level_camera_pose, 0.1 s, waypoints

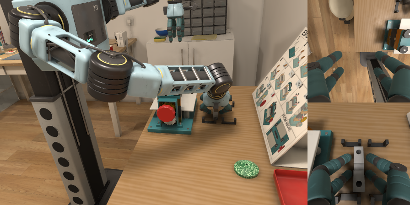R 182 424 738, 14 77 63, 98 0 -22, 26, tips 19 -21 131, 19 22 131, -19 21 131, -19 -21 131. L 77 216 1007, 0 100 0, -25 0 -97, 61, tips 19 38 131, 19 -39 131, -19 -39 131, -19 39 131. Base. Camera 1257, -5 46 89, 99 10 0
R545606434514577563598500478026t500500500i500500500m500500500r500500500 L519554502500600500475500403061t500500500i500500500m500500500r500500500 B500500500

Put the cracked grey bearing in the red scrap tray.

R545607435514577562597501477018t500504500i500496500m500495500r500504500 L519554502500600500474500403061t500499500m500499500
